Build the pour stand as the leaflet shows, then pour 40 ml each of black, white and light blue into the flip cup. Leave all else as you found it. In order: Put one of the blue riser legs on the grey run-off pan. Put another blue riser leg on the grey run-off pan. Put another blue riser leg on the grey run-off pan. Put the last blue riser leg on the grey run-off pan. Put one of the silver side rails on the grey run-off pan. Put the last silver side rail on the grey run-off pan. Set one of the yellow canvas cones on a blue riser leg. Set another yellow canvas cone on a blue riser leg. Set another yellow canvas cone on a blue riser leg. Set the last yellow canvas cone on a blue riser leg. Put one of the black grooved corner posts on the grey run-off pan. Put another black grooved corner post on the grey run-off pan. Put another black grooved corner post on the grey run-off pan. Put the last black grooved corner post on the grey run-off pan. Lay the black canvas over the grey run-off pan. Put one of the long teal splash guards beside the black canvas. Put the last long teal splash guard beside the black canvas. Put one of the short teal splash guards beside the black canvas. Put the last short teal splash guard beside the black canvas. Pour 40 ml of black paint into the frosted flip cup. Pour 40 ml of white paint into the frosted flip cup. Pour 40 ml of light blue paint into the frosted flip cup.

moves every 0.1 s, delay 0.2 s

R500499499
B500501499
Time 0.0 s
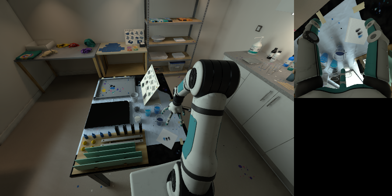C544 R553679385500600500403500477158t500410647i585472647m553573647r447573647l415472647e545543314

B498504498
B496508496
B494512494
B493516492
B491520490
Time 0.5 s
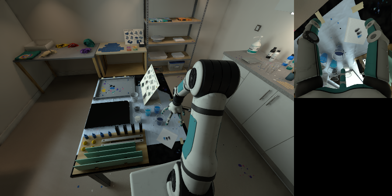C544 R552679385500600500403500477158t500410647i585472647m553573647r447573647l415472647e545543314

B489524488
R500499499 B487528486
B486531484
B485535482
B483538480
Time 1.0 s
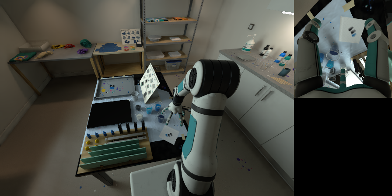C544 R553679385500600500403500477158t500410647i585472647m553573647r447573647l415472647e546543315

B482541479
B481544478
B480547476
B478549474
B477551474
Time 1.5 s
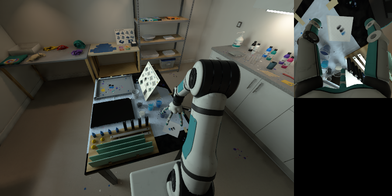C544 R553679385500600500403500477158t500410647i585472647m553573647r447573647l415472647e546543316

B477554473
B476556472
B475557471
B475558470
B475559470
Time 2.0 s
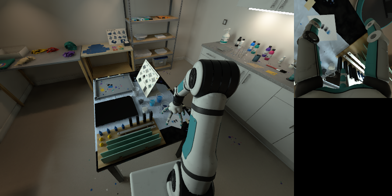C544 R553679385500600500403500477158t500410647i585472647m553573647r447573647l415472647e547543316

B474559469
B474560469
B474560469
B474560470
B474560470
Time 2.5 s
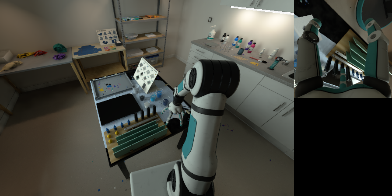C544 R553679385500600500403500477158t500410647i585472647m553573647r447573647l415472647e547543317

B475559470
B475558470
B475556471
B476555472
B477553473
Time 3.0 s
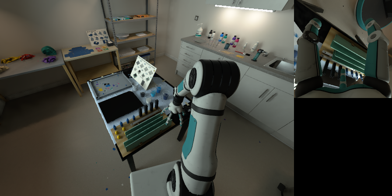C544 R553679385500600500403500477158t500410647i585472647m553573647r447573647l415472647e547543316

B478551474
B479549475
B480546476
B481543478
B482540479
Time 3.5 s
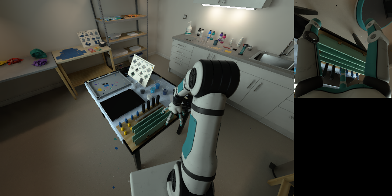C544 R553679385500600500403500477158t500410647i585472647m553573647r447573647l415472647e547543316

B483537481
B485534483
B486531485
B488527486
B490523488
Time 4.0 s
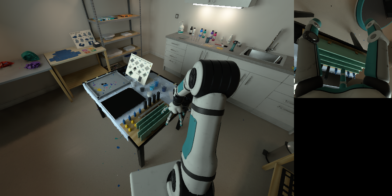C544 R553679385500600500403500477158t500410647i585472647m553573647r447573647l415472647e546543316

B492519490
B493515492
B495511494
B496507496
hold
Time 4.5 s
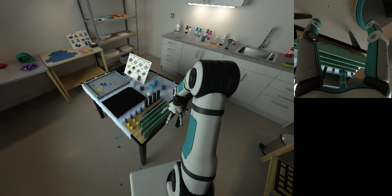C544 R553679385500600500403500477158t500410647i585472647m553573647r447573647l415472647e546543315

B499506497
B498516493
B496529487
B495540482
B494548477
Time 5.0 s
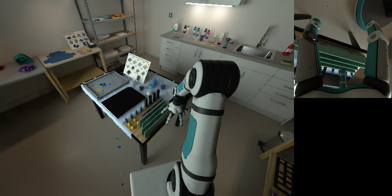C544 R552679385500600500403500477158t500410647i585472647m553573647r447573647l415472647e544543314

B493554474
B493557473
B493557473
B493554475
B494548477
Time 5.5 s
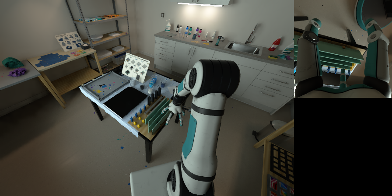C544 R553679385500600500403500477158t500410647i585472647m553573647r447573647l415472647e547543316

B495539481
B496528486
B497516493
B500508496
B502512494
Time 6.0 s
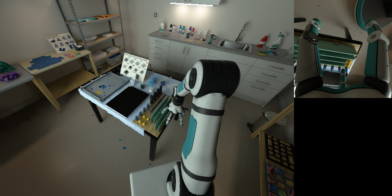C544 R553678385500600500403500477158t500410647i585472647m553573647r447573647l415472647e547543315

B505524488
B508538482
B511549476
B512557472
B513560470
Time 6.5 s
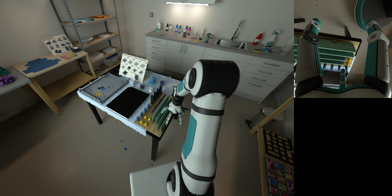C544 R552679385500600500403500477158t500410647i585472647m553573647r447573647l415472647e546543314

B513560470
B512556472
B511549476
B509539481
B505527487
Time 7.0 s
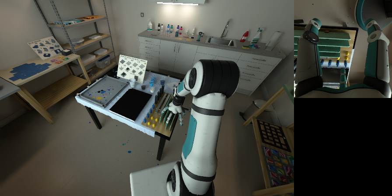C544 R553679385500600500403500477158t500410647i585472647m553573647r447573647l415472647e548543315

B502513493
B503508495
B509514492
B517526486
B524538480
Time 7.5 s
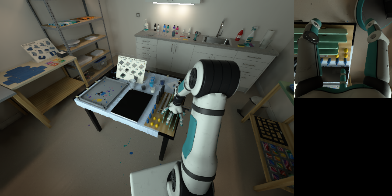C544 R553679385500600500403500477158t500410647i585472647m553573647r447573647l415472647e545543314

B529546475
B532551472
B533553471
B532551472
B529546474
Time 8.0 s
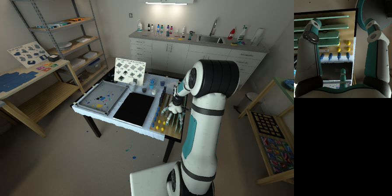C544 R553679385500600500403500477158t500410647i585472647m553573647r447573647l415472647e547543313

B524539478
B518529484
B511517491
B505507496
B504505496
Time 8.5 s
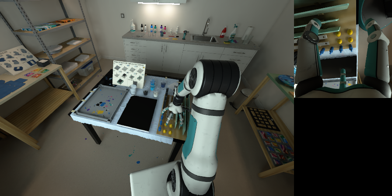C544 R554679385500600500403500477158t500410647i585472647m553573647r447573647l415472647e547543313

B508510493
B513518489
B519525485
B524531481
B529536478
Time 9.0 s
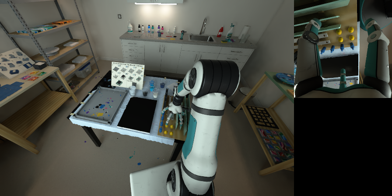C544 R552679385500600500403500477158t500410647i585472647m553573647r447573647l415472647e545543314

B532541475
B536545472
B539549469
B542552467
B544554466
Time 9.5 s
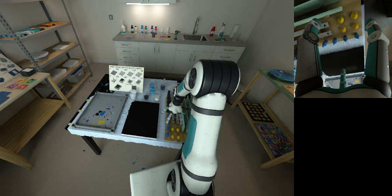C544 R553679385500600500403500477158t500410647i585472647m553573647r447573647l415472647e547543313

B545555465
B546556464
B546557464
B545556465
B543554466
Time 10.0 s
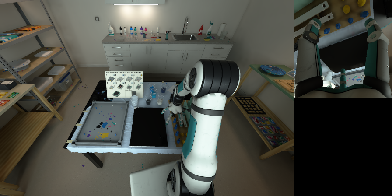C544 R553679385500600500403500477158t500410647i585472647m553573647r447573647l415472647e548543313

B541551467
B539548469
B536544472
B532540475
B527535478
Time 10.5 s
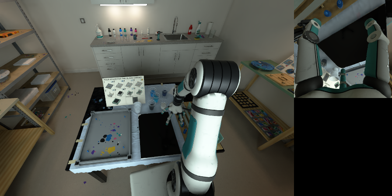C544 R553679385500600500403500477158t500410647i585472647m553573647r447573647l415472647e548543313

B523530481
B518524485
B513517489
B508510493
hold
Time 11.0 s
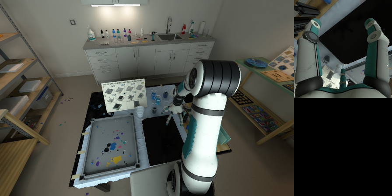C544 R553679385500600500403500477158t500410647i585472647m553573647r447573647l415472647e547543313

hold
hold
hold
hold
hold
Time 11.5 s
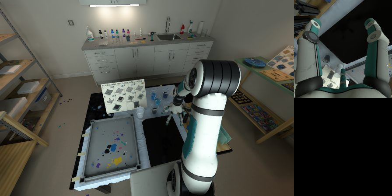C544 R553679385500600500403500477158t500410647i585472647m553573647r447573647l415472647e545543314

hold
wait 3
B501500500
B507502497
B517504492
B525506489
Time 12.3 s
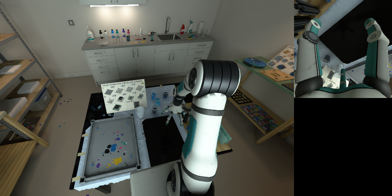C544 R553679385500600500403500477158t500410647i585472647m553573647r447573647l415472647e545543314

B525506490
B516504494
hold
hold
hold
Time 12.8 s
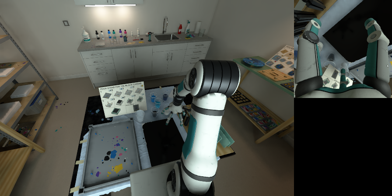C544 R553679384500600499403500477158t500410647i585472647m553573647r447573647l415472647e546543313

hold
hold
hold
hold
R501497498
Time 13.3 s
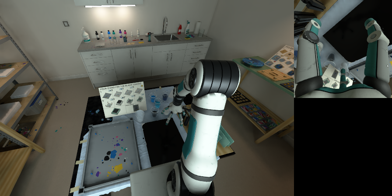C544 R553679385500600500403500477158t500410647i585472647m553573647r447573647l415472647e545543314

R502486498500502500500t500504500i496501500m498497500r502497500l504501500
R504476496500504500500t500507500i493502500m496494500r504494500l507502500
R509480490500507500500t500510500i491503500m494492500r506492500l509503500
R513491485500511500500t500510500i491503500m494492500r506492500l509503500
R515499484500514500500t500508500i491503500m494492500r506492500l510503500
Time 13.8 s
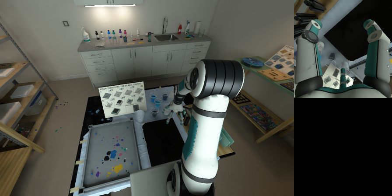C544 R553674384500600500402500480155t500414647i581473647m550569647r450569647l419473647e545541310

R515503484500514500500t500506500i490503500m494492500r506492500l510503500
R515505484500514500500t500505500i490504500m494491500r506491500l510504500
R515505484500514500500t500506500i490504500m494491500r506491500l510504500
R515504484500514500500t500507500i490503500m494491500r506491500l510504500
R515505484500514500500t500507500i489503500m493491500r507491500l511503500
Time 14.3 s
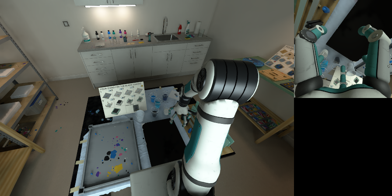C544 R561673377500600500400500503125t500427647i566478647m541556647r459556647l434478647e547539305

R515505484500514500500t500508500i489503500m493491500r507491500l511503500
R515505484500513500500t500508500i489504500m493491500r507491500l511503500
R515504483500513500500t500509500i489504500m493491500r507491500l511504500
R515504483500514499500t500508500i489504500m493491500r507491500l511504500
R515504484500514499500t500509500i489503500m493491500r507491500l511504500
